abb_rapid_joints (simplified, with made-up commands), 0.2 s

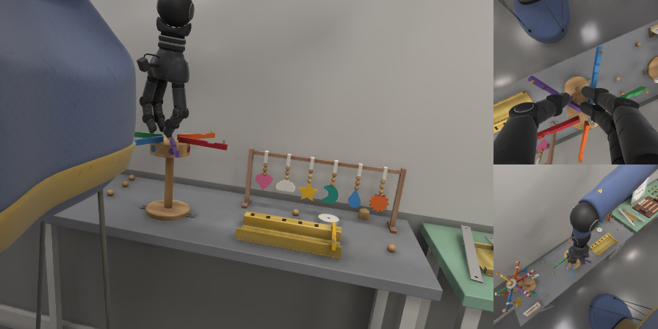R joints 106 26 -108 126 -67 1 124, 590 -6 251, 5 11 -99, 44 89 12, 16, tips 0 -20 176, 15 19 179, -15 18 178. Torso joints 775. Base. Camera -210 -390 404, 94 20 -26, 23 -97 9
MoveAbsJ [105.7,26.4,-108.1,126.1,-67.3,0.7,124.4], v10, fine, tool0;
g_MoveTo 16.4;
Set_thumb [0.0,-20.3,176.2];
Set_index [15.2,19.1,178.6];
Set_middle [-15.2,18.1,178.0];
Set_torso [775.0];
Set_base [0.0,0.0,0.0];

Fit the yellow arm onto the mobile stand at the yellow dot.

MoveAbsJ [107.7,32.9,-109.9,127.8,-67.4,2.7,115.6], v300, fine, tool0;
g_MoveTo 16.7;
Set_thumb [0.0,-20.5,176.2];
Set_index [15.2,19.6,178.6];
Set_middle [-15.2,18.2,178.0];
Set_base [0.0,0.1,0.0];
